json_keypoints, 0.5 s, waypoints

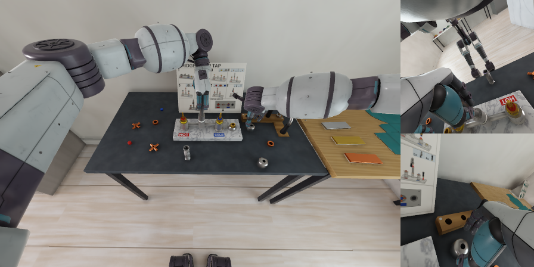R 740 -291 851, 1 -1 -100, 63 -77 2, 60, tips 21 18 153, 34 98 154, 9 99 155. L 722 6 981, 1 -2 -100, 98 21 0, 4, tips 25 -46 153, 34 -68 154, 8 -73 154. Base. Head 1 52. Camera 205 3 1407, 62 1 -78, 2 -100 0
{"right": {"points": [739.2, -289.6, 970.6, 715.1, -260.5, 849.9, 765.8, -322.3, 851.4], "thumb": [21.2, 17.9, 153.1], "index": [33.8, 98.0, 154.5], "middle": [9.3, 98.5, 154.7]}, "left": {"points": [721.5, 9.0, 1100.9, 734.1, 8.6, 981.0, 710.5, 3.5, 980.9], "thumb": [25.0, -45.7, 152.7], "index": [33.6, -68.0, 153.8], "middle": [8.0, -72.6, 154.1]}, "base": [0.0, 0.0, 0.000], "head": [0.017, 0.901]}

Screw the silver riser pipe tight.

{"right": {"points": [738.4, -290.6, 971.3, 714.5, -261.3, 850.6, 765.1, -323.0, 852.0], "thumb": [21.4, 17.6, 153.1], "index": [33.8, 97.5, 154.5], "middle": [9.2, 98.2, 154.6]}, "left": {"points": [720.9, 0.8, 1102.2, 732.3, -4.8, 982.2, 708.5, 3.0, 982.2], "thumb": [25.5, -45.1, 152.6], "index": [33.3, -69.2, 153.9], "middle": [8.0, -72.9, 153.1]}, "base": [-0.2, -0.2, -0.001]}
